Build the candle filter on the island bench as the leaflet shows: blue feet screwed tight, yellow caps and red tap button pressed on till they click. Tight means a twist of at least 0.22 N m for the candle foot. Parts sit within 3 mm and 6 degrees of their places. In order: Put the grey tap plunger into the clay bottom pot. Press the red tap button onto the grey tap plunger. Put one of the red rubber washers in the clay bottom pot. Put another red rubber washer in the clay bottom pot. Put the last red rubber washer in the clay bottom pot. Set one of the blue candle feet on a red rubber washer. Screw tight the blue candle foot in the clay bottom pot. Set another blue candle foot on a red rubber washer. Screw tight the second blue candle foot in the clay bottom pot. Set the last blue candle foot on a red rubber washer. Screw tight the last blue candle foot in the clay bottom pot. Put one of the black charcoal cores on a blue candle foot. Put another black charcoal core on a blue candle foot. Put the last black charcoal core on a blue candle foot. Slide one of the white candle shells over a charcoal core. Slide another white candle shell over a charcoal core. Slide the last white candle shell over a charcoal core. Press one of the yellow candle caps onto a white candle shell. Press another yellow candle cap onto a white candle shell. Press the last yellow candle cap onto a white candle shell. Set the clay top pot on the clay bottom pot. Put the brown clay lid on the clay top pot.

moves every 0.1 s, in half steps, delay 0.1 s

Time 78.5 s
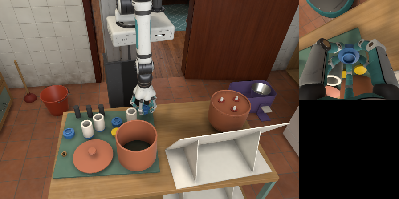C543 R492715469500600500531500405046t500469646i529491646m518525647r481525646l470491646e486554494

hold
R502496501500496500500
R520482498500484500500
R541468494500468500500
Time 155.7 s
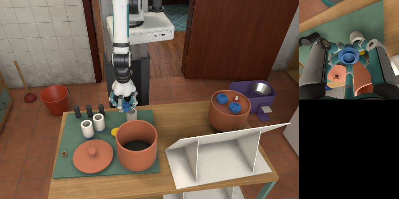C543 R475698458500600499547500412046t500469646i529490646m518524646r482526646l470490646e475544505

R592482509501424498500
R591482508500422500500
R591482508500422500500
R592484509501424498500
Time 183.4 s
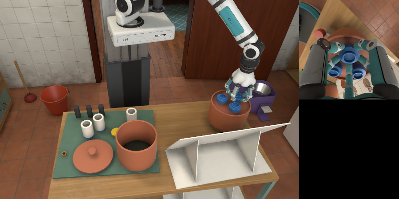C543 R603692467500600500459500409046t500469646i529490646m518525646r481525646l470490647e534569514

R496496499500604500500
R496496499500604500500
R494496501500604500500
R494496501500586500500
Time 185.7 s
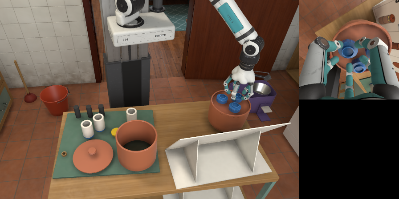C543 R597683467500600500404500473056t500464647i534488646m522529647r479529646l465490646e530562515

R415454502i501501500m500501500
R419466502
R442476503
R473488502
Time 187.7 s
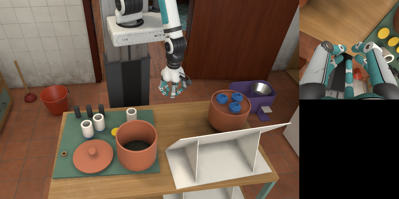C543 R518689468501600500406501533032t500475646i523492646m514519646r486519646l477492646e493540516

R391518503500528503500
R389518502499528502500
R389518502499530502500
R391518503500530500500
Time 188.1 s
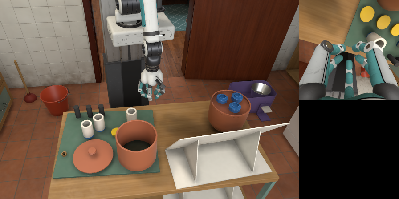C543 R492693468501600500417500556033t500475646i524492646m515520646r486520647l476492646e483539513

R391518503500528500500
R391518503500528503500
R391518503500530503500
R390518500499530502500
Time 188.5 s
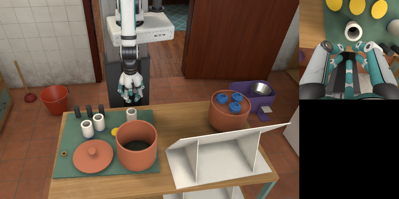C543 R472697469501600501429500570033t500475646i524492646m515520646r486520647l476492646e472541509

R390518500499528502500
R391520503500528503500
R394518503500528503500
R405516501499526502500
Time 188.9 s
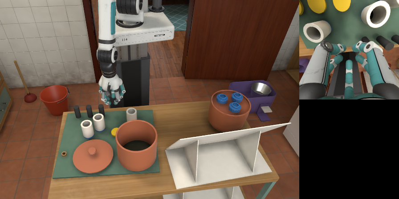C543 R446702469501600500448500585033t500475646i524492646m515520646r486520647l476492646e458544506

R423512501499520502500
R456506501500512503500
hold
R500498500
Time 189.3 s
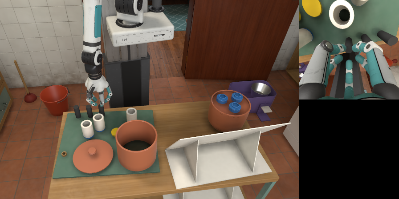C543 R438703469500600501454500589033t500475646i524492646m515520646r486520647l476492646e452546505

hold
hold
hold
hold
R502500501
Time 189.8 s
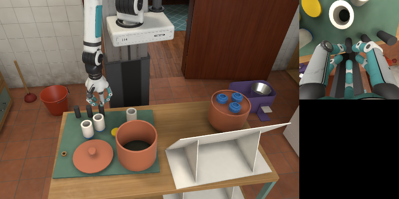C543 R438703469500600500454499589033t500475646i524492646m515520646r486520647l476492646e452546505

hold
hold
hold
R500522503498500499500
R500546503
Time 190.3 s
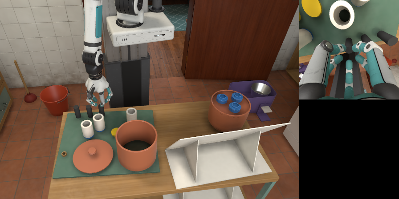C543 R438704469500600500454500589033t500475646i524492646m515520646r486520647l476492646e452548504

R500548503
R500534503
R500516503
hold
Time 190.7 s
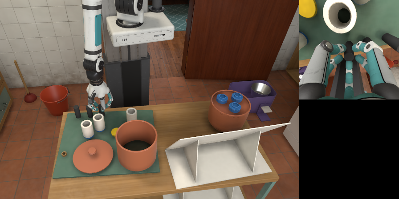C543 R438713469500600500454500589033t500475646i524492646m515520646r486520647l476493646e449553498

hold
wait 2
Rt500503500i497501500m498498500r502497500l503501500
Rt500504500i496501500m497496500r503496500l504501500
Rt500504500i495502500r503496500l505501500
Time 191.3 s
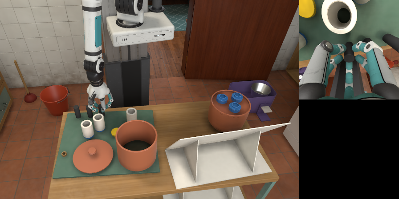C543 R438713469500600500454500589029t500477646i522493647m513519646r487518647l478493647e449553498

Rt500504500i495502500m497496500r503495500l505501500
Rt500504500i495502500m497496500r503495500l505502500
Rt500504500i497501500m497496500r501499499l505502500
Rt500506497i490503495m495492495r507491494l509503495
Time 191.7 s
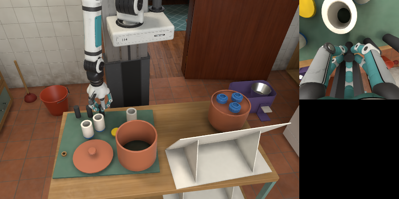C543 R438713469500600500454500589023t500480647i519494647m511516647r489515648l481494647e450553498

Rt500518488i473508481m484478481r517477480l526509481
R500494503t500529479i461513465m476467465r525466465l539512465
R500482503t500531476i459513460m475466461r525465461l541513461
R500468503i459513461m475466462l540513462
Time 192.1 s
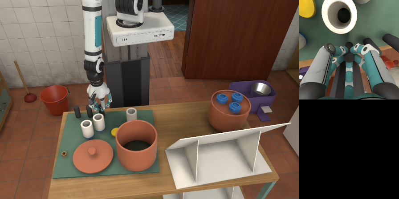C543 R438712469500600500454500589018t500482645i517495646m510514645r490514646l484494646e450552499

R499456502t500530477m476466463r525466462
R499460502i459512462
hold
hold
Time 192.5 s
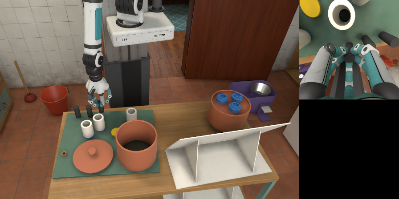C543 R438705469500600500454500589018t500482645i517495646m510514645r490514646l484495646e452547504

hold
hold
R535490504500492500500
R573480507500484500500
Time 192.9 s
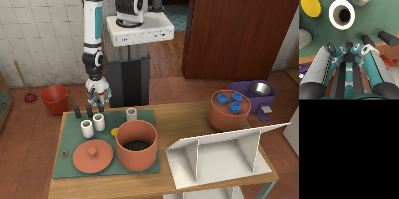C543 R441704469500600500452500588018t500482645i517495646m510514645r490514646l484495646e454547504

R598474508500478500500
R607474510500476500500
R609472510498474499500
R611472508500474497500
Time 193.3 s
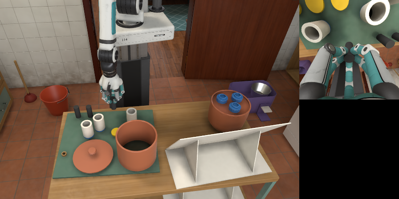C543 R463699471499600500438500578018t500482645i517495646m510514645r490514646l484495646e467541508

R609472507500476497500
R609472504501476498500
R610472503501474498500
R611474498500474497500
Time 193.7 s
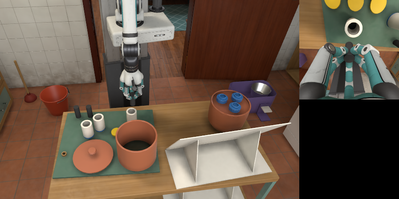C543 R487693472499600500424500565018t500482645i517495646m510514645r490514646l484495646e480538514

R609474497500476497500
R609472494500476497500
R609472491500474497500
R608474489500474497500
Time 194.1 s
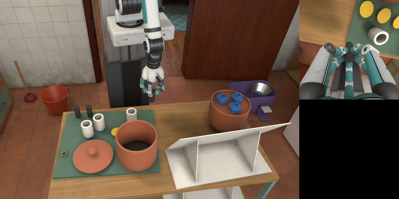C543 R508688471500600500415500552018t500482645i517495646m510514645r490514646l484495646e489538518

R608474486500476497500
R609474484501476498500i459511462r525466463
R609474481501476498500
R607476477500474497500
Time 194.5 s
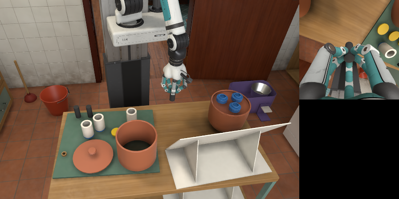C543 R535682467500600500406500533018t500482645i517495646m510514645r490513646l484495646e498540519

R605476476500474497500
R604476475500476497500
R605476473500476497500
R604476472500476497500
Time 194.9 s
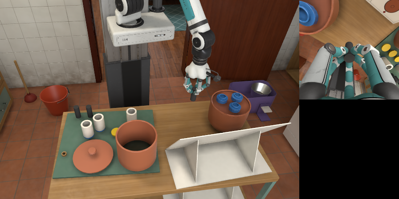C543 R555678462501600500402501518018t500482645i517496646m510514645r490513646l484495645e508545517

R604476472498476499500
R604476472498474499500
R605474473500474497500i458510462r525467464
R601478472500476497500
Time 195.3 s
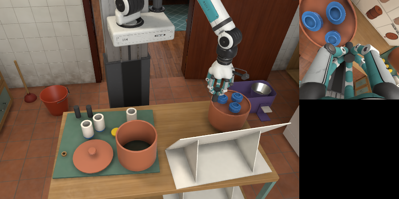C543 R578674455501600499400501499018t500482645i517496646m510514645r490513646l484495645e518553513

R584492477498482499500
R561506484500490500500
R531506494
R508500499
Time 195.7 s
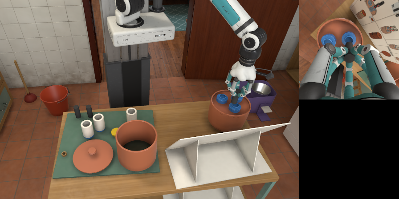C543 R595673451501600500401501487018t500482645i517495646m510514645r490513646l484495645e526563510

hold
hold
R496498502498498499500
R497498500m477465463
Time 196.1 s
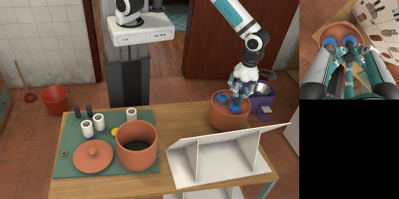C543 R595673451501600500401501487018t500482645i517495646m510514645r490513646l484495645e526562510

R497502500
R496510499
R496516499
R496518499i458509461m477465462
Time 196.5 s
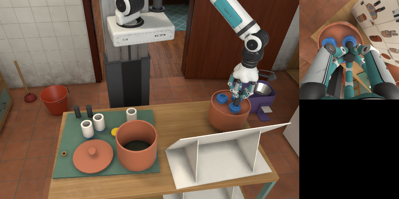C543 R595675450502600499401501486018t500482645i517495646m510514645r490513646l484495645e526563509

R497514500
hold
R496500502
hold
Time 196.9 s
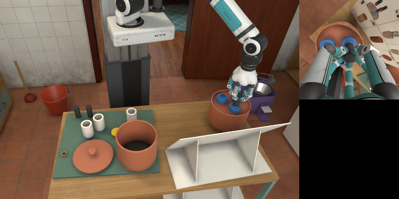C543 R595677450502600499401502486018t500482645i517495646m510514645r490513645l484495645e527564509

hold
Rt500516490i475505484m487479484r515481485l523507484
Rt500501500i499500500m500499500r500499500l501500500
Rt500499500i501500500m500501500r500501500l499500500
hold
Rt500500499m500500499r500500499l500500499
Rt500500499i500500499m500500499r500500499l500500499
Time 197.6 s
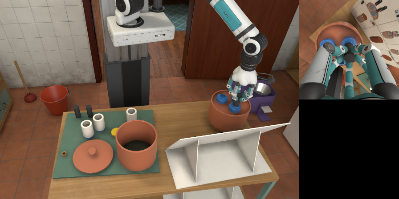C543 R595677450502600499401502486023t500480646i520495646m511516646r489515646l482494646e527564509

Rt500497499i502499499m502502499r498502499l498499499
Rl497499500
Rt500497500i503499500m502502500r498502500
Rt500500501i502499500
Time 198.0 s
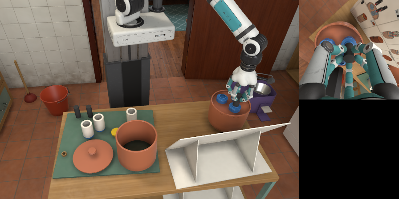C543 R595678450502600499401501486028t500477645i521494646m513518645r487517645l479493646e527564509

R496480502t500500501i502499501m501502501r499502501l498499501
R495448503t500499501m501502501r499502501
R479424504i501499501r499502501l498500501
R452418506m501501501
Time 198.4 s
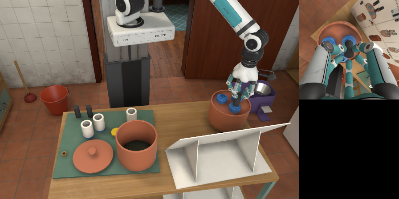C543 R594669450502600499401502486031t500476646i523493646m514519646r486519646l478492646e524559511

R425440507500504500500l499500500
R406478510500508500500r499501500
R396508512502514501500
R395520511502522501500
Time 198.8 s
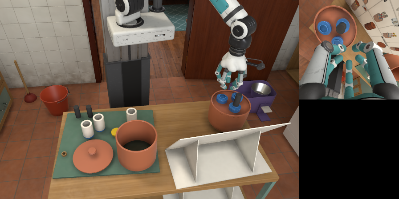C543 R572663452502600499400502495033t500476646i524492647m514520647r485520646l477493646e512548516

R395524511502526501500
R395526511500526500500
R395526511500526500500
R393526513502526501500
